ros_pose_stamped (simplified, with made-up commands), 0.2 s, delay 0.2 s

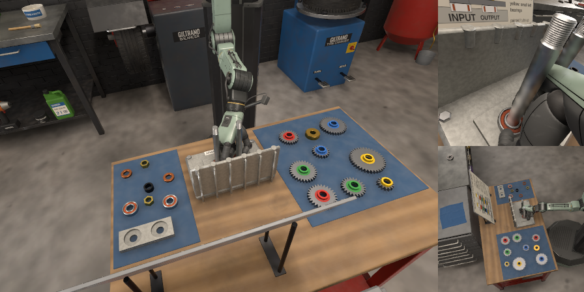R 517 142 28, 17 30 -94, 87 -49 -1, 25, tips 22 25 130, 22 84 131, 8 54 76, -14 51 68. Base. Camera 1082 242 666, -68 -20 -70, -23 97 -6
pose: {position: {x: 0.5175, y: 0.1423, z: 0.0283}, orientation: {x: -0.851, y: -0.494, z: -0.150, w: 0.091}}
gripper: {position: 0.0249}
thumb: {thumb_x: 0.0223, thumb_y: 0.0249, thumb_z: 0.1299}
index: {index_x: 0.0224, index_y: 0.0842, index_z: 0.1310}
middle: {middle_x: 0.0080, middle_y: 0.0535, middle_z: 0.0762}
ring: {ring_x: -0.0136, ring_y: 0.0513, ring_z: 0.0680}
base: {forward: 0.0000, left: 0.0000, turn_left: 0.000}

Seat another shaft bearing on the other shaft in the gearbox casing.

pose: {position: {x: 0.5180, y: 0.1426, z: 0.0305}, orientation: {x: -0.852, y: -0.494, z: -0.148, w: 0.092}}
gripper: {position: 0.0326}
thumb: {thumb_x: 0.0182, thumb_y: 0.0181, thumb_z: 0.1337}
index: {index_x: 0.0214, index_y: 0.0904, index_z: 0.1311}
middle: {middle_x: 0.0080, middle_y: 0.0535, middle_z: 0.0772}
ring: {ring_x: -0.0136, ring_y: 0.0511, ring_z: 0.0684}
